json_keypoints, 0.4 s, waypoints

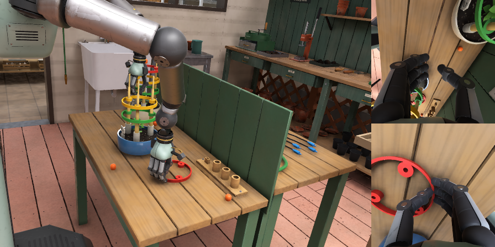R 451 -256 738, -1 0 -100, -91 -42 1, 0, tips 0 -8 144, 23 5 146, 0 8 147, -23 6 145. L 524 199 923, -3 1 -100, 97 23 -3, 17, tips 0 18 145, 23 -17 146, 0 -17 147, -23 -17 146. Base. Camera -14 -1138 1363, 49 79 -38, 87 -49 10
{"right": {"points": [452.0, -255.9, 858.1, 460.3, -251.7, 738.0, 442.2, -260.2, 738.1], "thumb": [0.0, -8.4, 144.4], "index": [23.0, 4.8, 146.1], "middle": [0.0, 7.8, 146.8], "ring": [-23.0, 5.6, 145.4]}, "left": {"points": [527.6, 197.8, 1042.9, 542.2, 203.2, 922.4, 505.7, 194.6, 923.4], "thumb": [0.0, 18.4, 144.9], "index": [23.0, -16.8, 146.5], "middle": [0.0, -16.8, 147.2], "ring": [-23.0, -16.7, 146.3]}, "base": [0.0, 0.0, 0.000]}

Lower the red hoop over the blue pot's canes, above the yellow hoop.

{"right": {"points": [454.0, -255.9, 888.0, 461.7, -250.6, 768.0, 444.2, -260.3, 768.1], "thumb": [0.0, 3.8, 138.5], "index": [23.0, -0.2, 144.0], "middle": [0.0, -2.2, 142.8], "ring": [-23.0, 0.7, 143.5]}, "left": {"points": [527.5, 197.8, 1043.0, 542.4, 203.3, 922.5, 505.4, 194.6, 923.5], "index": [23.0, -16.9, 146.4], "middle": [0.0, -16.2, 147.1], "ring": [-23.0, -16.4, 146.4]}, "base": [0.0, -0.1, 0.000]}
